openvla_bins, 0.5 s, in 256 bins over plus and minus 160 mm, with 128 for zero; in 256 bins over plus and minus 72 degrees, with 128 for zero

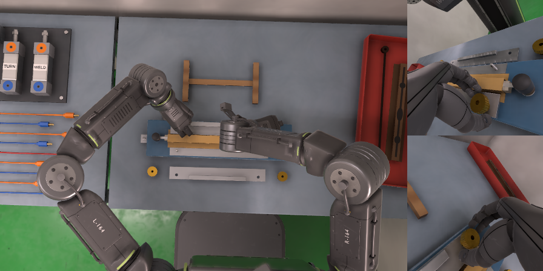R 158 -22 1179, 0 11 99, 95 -31 3, 35, tips 12 15 105, 20 63 105, 5 64 105, -8 33 55, -18 33 49. L -72 -30 1181, 1 11 99, -68 -73 9, 35, tips 13 -15 104, 20 -63 105, 5 -63 105, -8 -34 55, -18 -33 50. Base. Camera 1240, 0 -11 -99

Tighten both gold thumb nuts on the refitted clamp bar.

128 128 127 127 117 24 111 128 128 128 128 128 128 128 128 128 128 128 128 128 128 129 127 129 127 127 116 25 113 128 128 128 128 128 128 128 128 128 128 128 128 128 128 128 128 128 128
